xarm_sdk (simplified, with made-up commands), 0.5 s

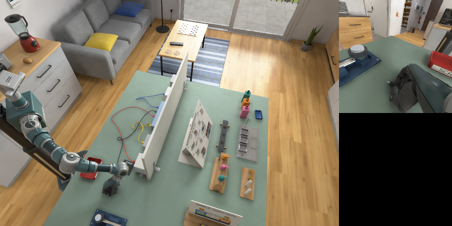R 328 -634 845, -19 -45 -87, -92 40 0, 0, tips 19 36 105, 19 57 106, 7 44 69, -10 40 62, -21 39 56. Base. Camera 522 -1166 2289, 27 54 -80, 89 -46 -1
arm.set_servo_cartesian([327.9, -633.7, 844.7, -179.9, -29.2, -113.3])
arm.set_gripper_position(0)
arm.move_thumb(18.9, 35.7, 104.6)
arm.move_index(18.7, 57.1, 105.8)
arm.move_middle(6.6, 43.6, 69.4)
arm.move_ring(-9.7, 40.2, 61.8)
arm.move_little(-21.2, 39.3, 56.1)
base.move(0.0, 0.0, 0.0)

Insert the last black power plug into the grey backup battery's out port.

arm.set_servo_cartesian([317.8, -618.8, 887.7, -179.7, -29.2, -113.3])
arm.move_thumb(19.9, 48.1, 99.1)
arm.move_index(21.6, 44.0, 99.9)
arm.move_middle(6.6, 43.6, 63.5)
arm.move_ring(-9.5, 41.2, 56.2)
arm.move_little(-20.9, 40.1, 51.9)
base.move(0.1, 0.1, 0.0)
